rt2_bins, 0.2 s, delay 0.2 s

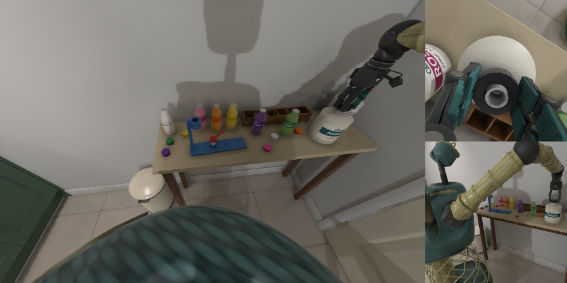R 844 -203 193, 1 0 -100, -76 65 0, 49. Base. Camera 119 38 537, 58 32 -75, 49 -87 0

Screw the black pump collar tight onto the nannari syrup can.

0 128 128 128 128 128 128 112 128 128 128
